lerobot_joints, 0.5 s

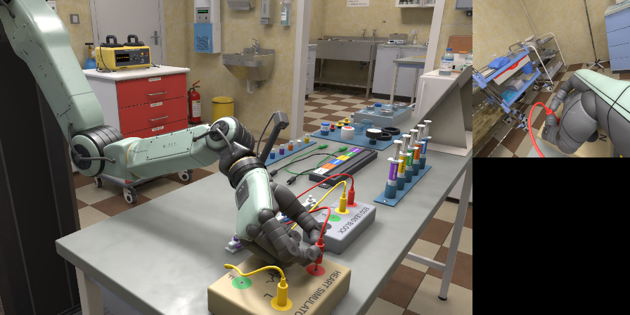R joints -17 22 86 -43 -59 117, 815 101 68, 81 27 -52, 30 -95 -2, 0, tips 22 42 129, 25 69 131, 8 54 79, -13 51 69. Torso joints 548. Base. Camera 1053 -318 375, -66 68 -33, 72 70 1
{"j1.pos": -17.0, "j2.pos": 22.4, "j3.pos": 86.3, "j4.pos": -43.0, "j5.pos": -59.1, "j6.pos": 116.5, "grip.pos": 0, "thumb_x.pos": 22.0, "thumb_y.pos": 41.9, "thumb_z.pos": 128.7, "index_x.pos": 24.8, "index_y.pos": 68.7, "index_z.pos": 130.6, "middle_x.pos": 8.3, "middle_y.pos": 53.7, "middle_z.pos": 78.6, "ring_x.pos": -13.3, "ring_y.pos": 51.0, "ring_z.pos": 69.0, "t1.pos": 547.5, "forward.pos": 0.0, "left.pos": 0.0, "turn_left.pos": 0.0}

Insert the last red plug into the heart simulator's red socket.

{"j1.pos": -17.0, "j2.pos": 22.2, "j3.pos": 85.6, "j4.pos": -43.4, "j5.pos": -58.4, "j6.pos": 117.3, "grip.pos": 0, "thumb_x.pos": 22.7, "thumb_y.pos": 45.0, "thumb_z.pos": 127.7, "index_x.pos": 25.3, "index_y.pos": 65.6, "index_z.pos": 128.9, "middle_x.pos": 8.3, "middle_y.pos": 53.7, "middle_z.pos": 78.7, "ring_x.pos": -13.3, "ring_y.pos": 51.0, "ring_z.pos": 69.1, "t1.pos": 547.6, "forward.pos": -0.1, "left.pos": 0.0, "turn_left.pos": 0.0}
